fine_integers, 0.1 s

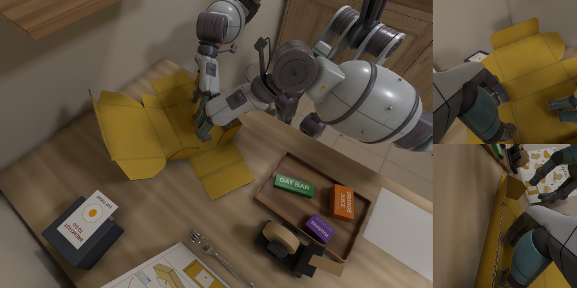R 635 -65 803, 43 -13 -89, 36 93 4, 59, tips 19 20 153, 28 97 153, 6 101 154. L 668 107 898, 3 -25 -97, -99 9 -6, 47, tips 21 -24 153, 30 -92 154, 6 -92 154. Base. Camera 874 420 1381, -30 -46 -84, -84 55 0
63545,-6508,80336,5016,26265,-609,5872,1853,1987,15294,2801,9727,15339,591,10071,15403,66785,10716,89840,20049,-21991,3163,4734,2129,-2397,15302,2980,-9151,15424,576,-9191,15417,0,0,0

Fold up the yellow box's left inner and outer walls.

63733,-6920,78227,5029,26400,-1051,6389,2090,1622,15345,2931,9989,15513,594,10007,15405,68871,14244,88131,19012,-24182,3635,5703,2130,-1797,15302,2980,-9751,15424,576,-9791,15417,18,1,-1
